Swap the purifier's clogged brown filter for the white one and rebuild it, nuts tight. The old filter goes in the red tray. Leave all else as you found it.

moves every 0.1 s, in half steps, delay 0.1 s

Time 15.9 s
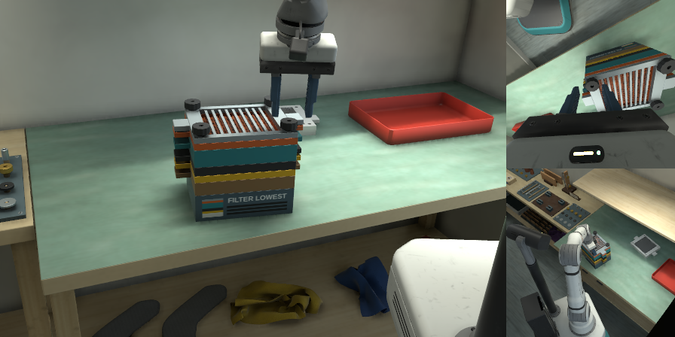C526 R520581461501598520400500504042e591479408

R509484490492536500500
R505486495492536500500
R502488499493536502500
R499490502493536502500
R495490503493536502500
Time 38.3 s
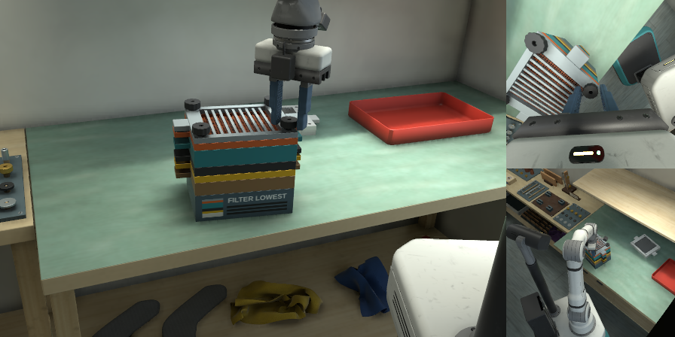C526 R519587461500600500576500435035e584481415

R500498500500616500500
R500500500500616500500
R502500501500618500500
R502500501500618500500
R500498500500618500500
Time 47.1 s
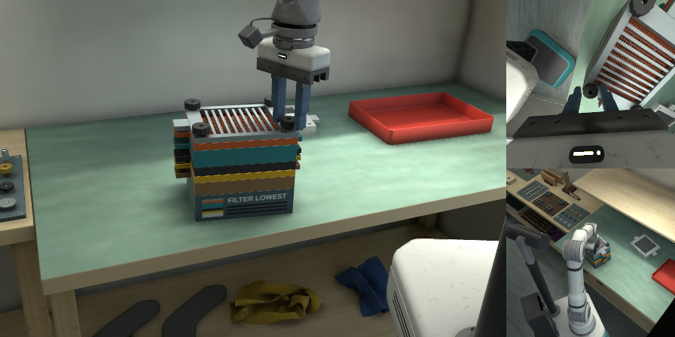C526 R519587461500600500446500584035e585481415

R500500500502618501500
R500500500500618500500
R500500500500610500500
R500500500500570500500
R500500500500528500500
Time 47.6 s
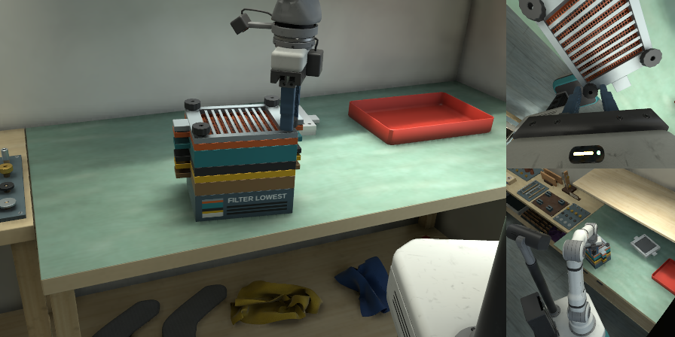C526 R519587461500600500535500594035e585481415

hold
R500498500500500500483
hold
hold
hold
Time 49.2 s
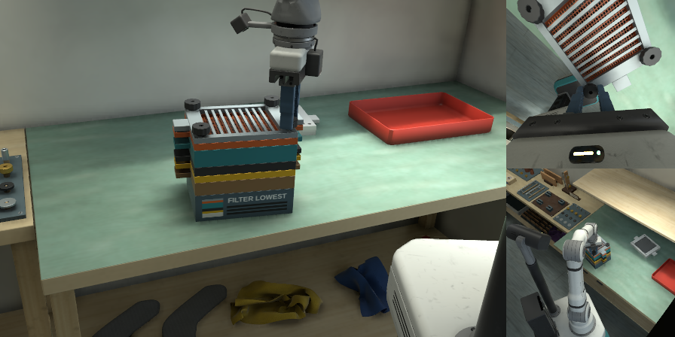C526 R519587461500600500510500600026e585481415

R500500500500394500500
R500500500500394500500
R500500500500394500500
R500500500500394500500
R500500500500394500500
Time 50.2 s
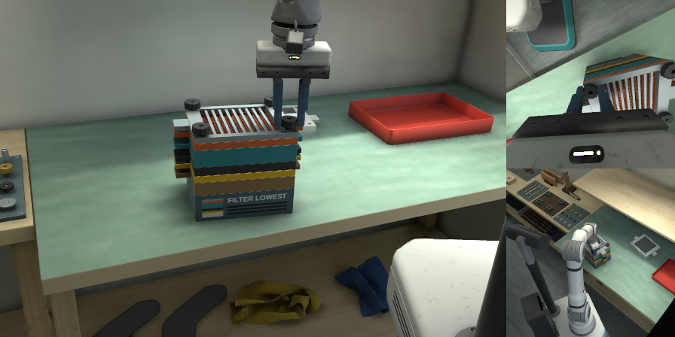C526 R519587461500600501402500479026e585481415

R499500502500394500500
R499500502500394500500
R499500502500394500500
R499500502500394500500
R499500502501400498500
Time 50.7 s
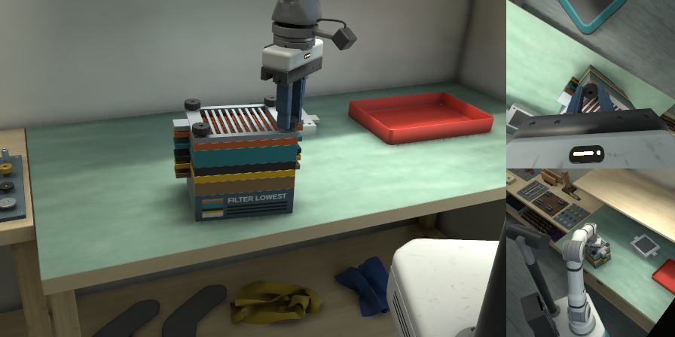C526 R519587461500600501460501408026e585481415

R500498500501436498500
R500496500500474500500
R500494500
hold
hold
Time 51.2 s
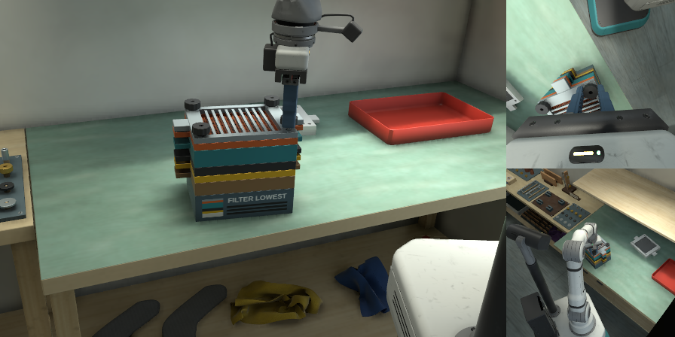C526 R519586461500600501488501401026e585481415

hold
R492476498500504500500
R476454496500508500500
R443452487500518500500
R410468480500528500500
R391484475498534499500
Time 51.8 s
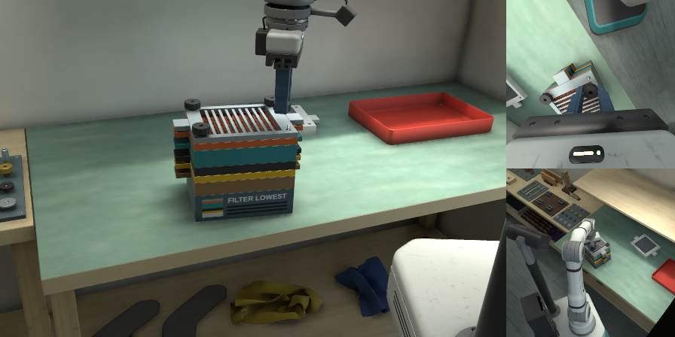C526 R511578460500600501479501402026e581482414

R389494475500536500500
R391502475500538500500
R391508475499538502500
R395522474499538502500
R403538475499538502500
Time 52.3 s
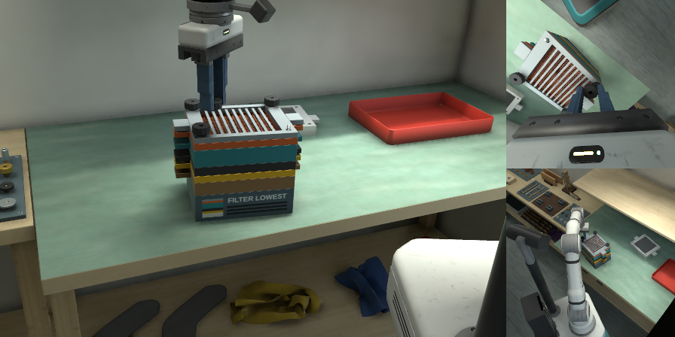C526 R483578453501600501448501415026e561491418

R417560476500538500500
R431578480499538502500
R445594481499538502500
R455600482499538502500
R461604482500536500500
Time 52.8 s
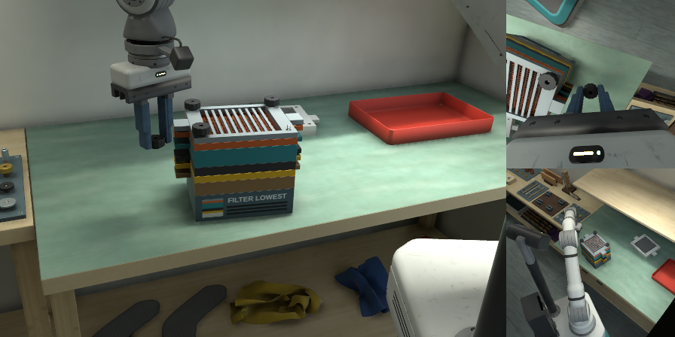C526 R464597447501600500422501437026e544504419

R463602484500534500500
R467592485501530502500
R472578488501524502500
R484556492499516502500
R491544496500508500500
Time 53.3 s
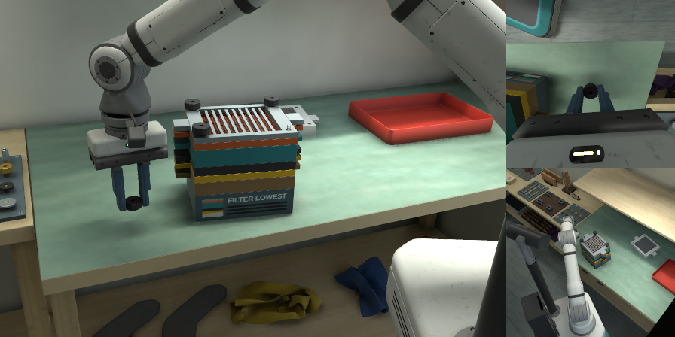C526 R456620444500600500409500459026e533517420

R496536499500504500500
R498530499500502500516
R500518500
hold
hold
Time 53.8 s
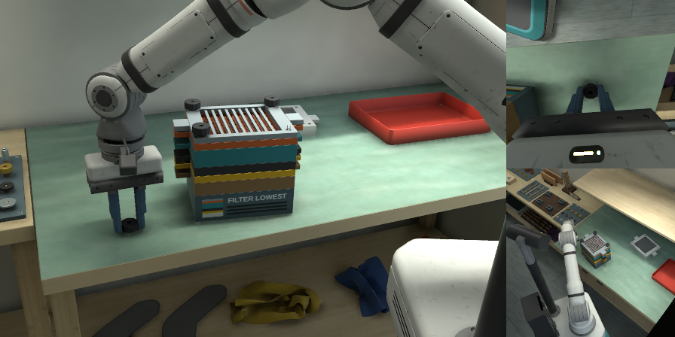C526 R455627443500600500407500462033e530520420

hold
hold
hold
hold
R502472501500502500500
R506446502500508500500
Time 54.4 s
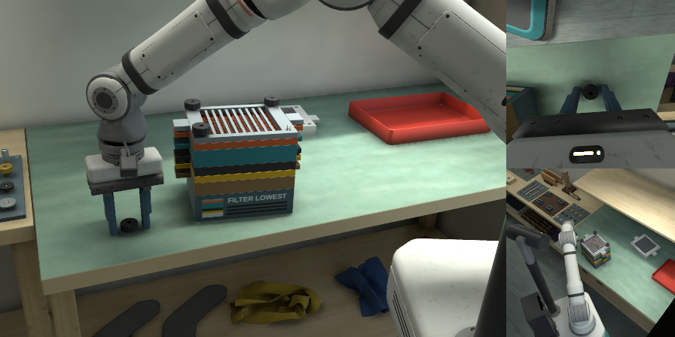C526 R455627443500600500407500462042e531519420

R514436504500520500500
R519444505500532500500
R521450506500538500500
R523452506500538500500
R523454506500538500500
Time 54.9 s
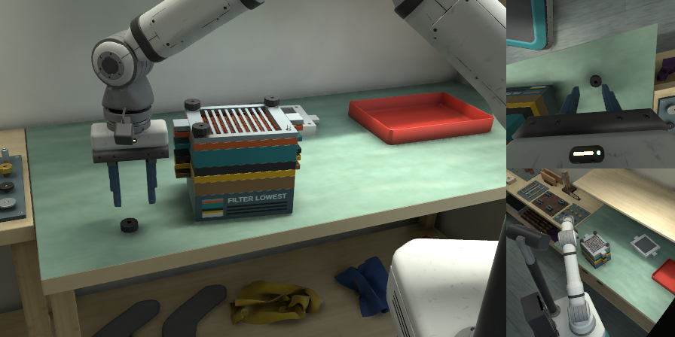C526 R459613444500600500401500485042e538510419

R523454506500540500500
R523454506501540498500
R521454506501538498500
R521454506500538500500
R523454506500538500500
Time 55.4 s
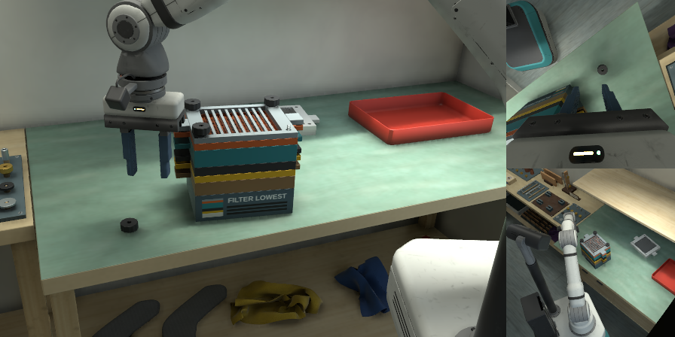C526 R465601446500600500402500519042e545503419

R523452506500538500500
R521454506500538500500
R523456506500540500500
R525456509500540500500
R529458510500538500500
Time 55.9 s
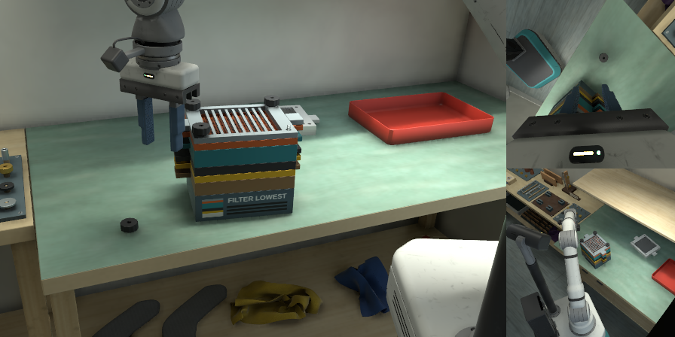C526 R471589448500600500415500552042e553497418

R530462512500538500500
R535466515501538498500
R537472518499538498500
R537482518500536500500
R534494519500532500500
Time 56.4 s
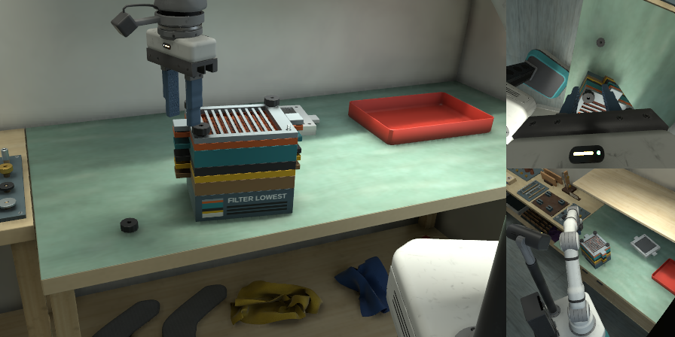C526 R479580451500600500437500578042e561491418

R525510515500522500500
R514520510500514500500
R507516504
hold
hold
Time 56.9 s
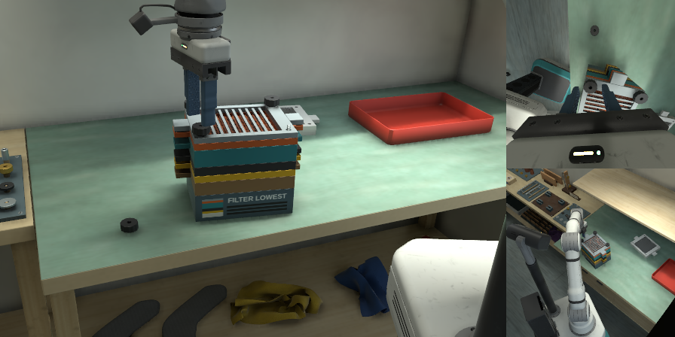C526 R484583454500600500449500586042e563491418

hold
R500510500
R501522498
R501526498
R500522500
R500512500
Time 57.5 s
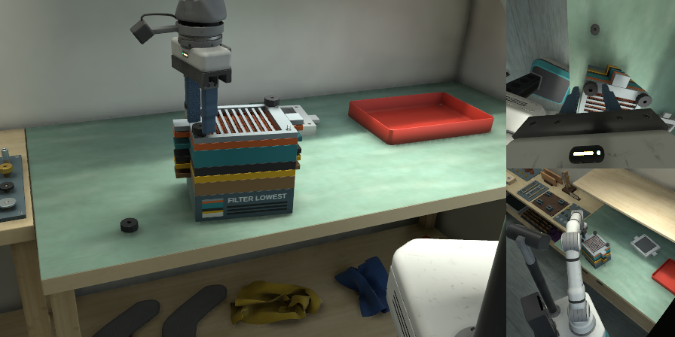C526 R484587454500600500449500586042e562491419

hold
hold
R500500500500500500476
hold
hold
hold
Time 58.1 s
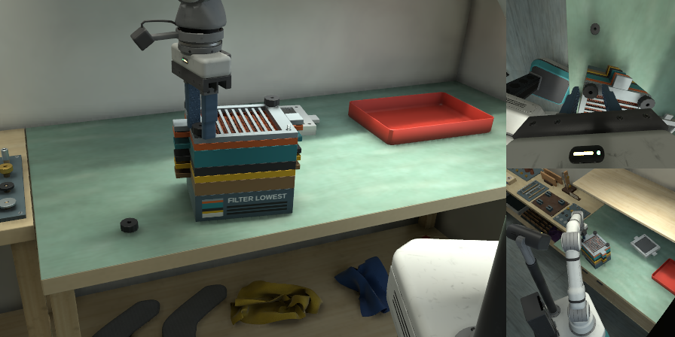C526 R484588454500600500449500586035e561492419

hold
hold
R500498500500492500500
R500498500500456500500
R500498500500416500500
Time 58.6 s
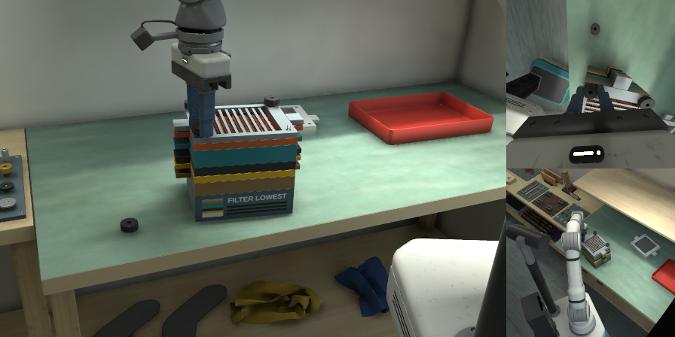C526 R484588454500600500445500584026e561492419

R500498500500394500500
R500498500500390500500
R500498500500388500500
R500498500500388500500
R500498500500388500500
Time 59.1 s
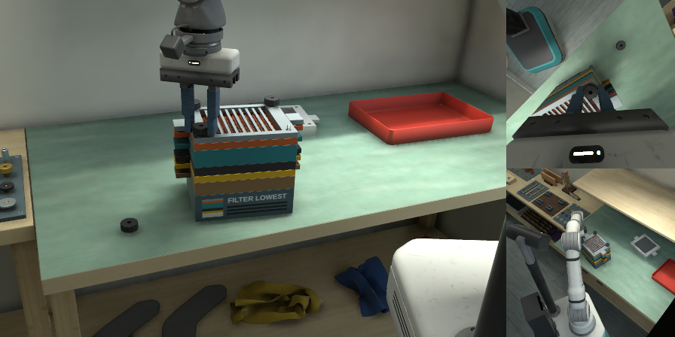C526 R484588454500600500400500506026e561492419

R500498500500390500500
R500498500500390500500
R500498500500390500500
R500498500500388500500
R500498500498388499500
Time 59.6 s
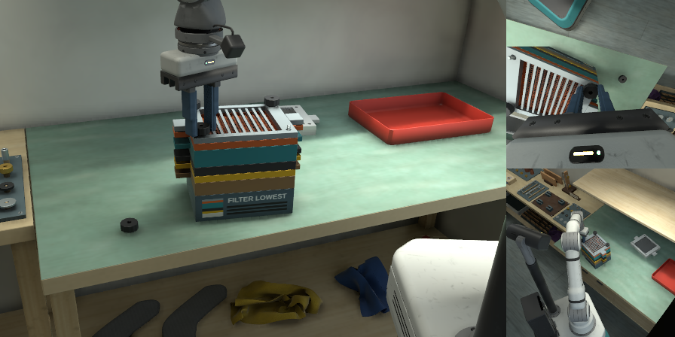C526 R484588454500600501439501421026e561492419

R500498500498388499500
R500498500498390501500
R500498500498390501500
R500498500499390502500
R500498500500388500500
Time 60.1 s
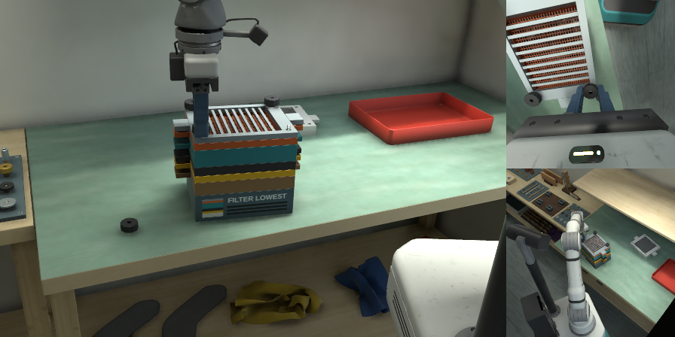C526 R484588454500600500532501405026e561491419

R500498500500388500500
R500498500500388500500
R500498500500390500500
R499498502500390500500
R499498502500390500500
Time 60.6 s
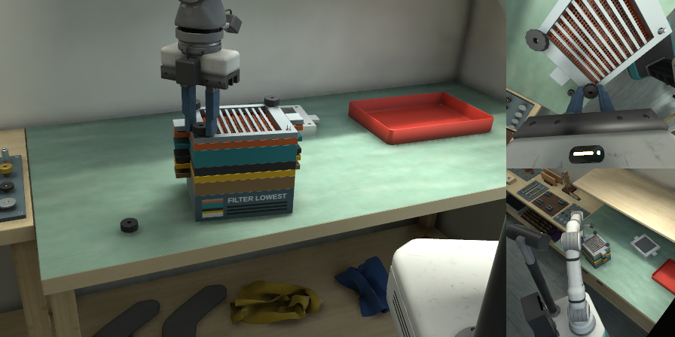C526 R484588454500600500597500475026e561492419

R499498502500388500500
R499498502500388500500
R499498502500388500500
R499498502500396500510
R499498502498434499509
